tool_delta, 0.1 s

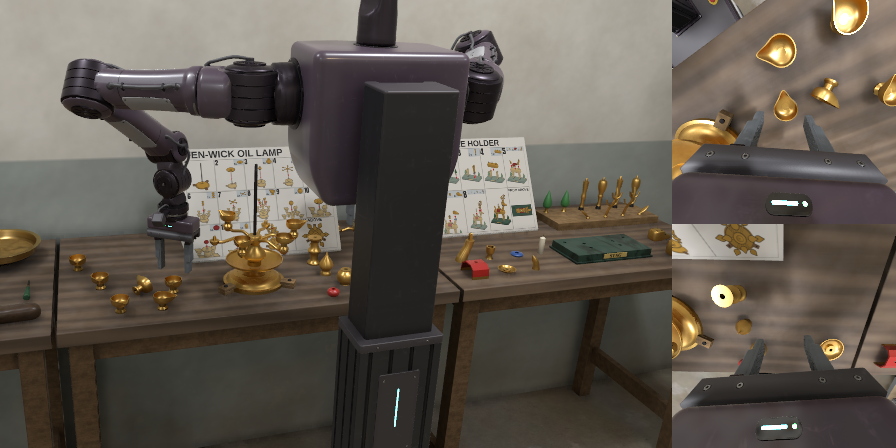R 103 615 1692, 0 100 0, 90 0 43, 56. L -338 687 1501, 0 100 0, -97 0 24, 57. Base. Camera 1536, 2 35 94, 100 -6 0

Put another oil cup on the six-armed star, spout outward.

R500500500500500500500 L503501509 B500500500
